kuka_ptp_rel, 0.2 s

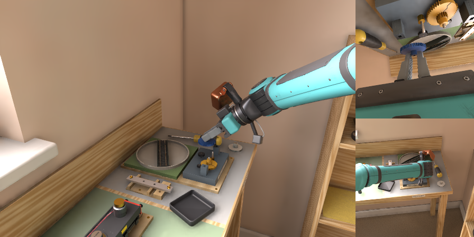R joints 59 4 115 57 47 -92, 532 -510 94, 74 -3 -68, 4 100 0, 12. Camera 338 214 494, 34 -84 -42, -93 -37 -1

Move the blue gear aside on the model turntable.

PTP_REL {A1 -0.18, A2 1.47, A3 0.03, A4 1.25, A5 -0.94, A6 -1.68}
GRIP(7.0)
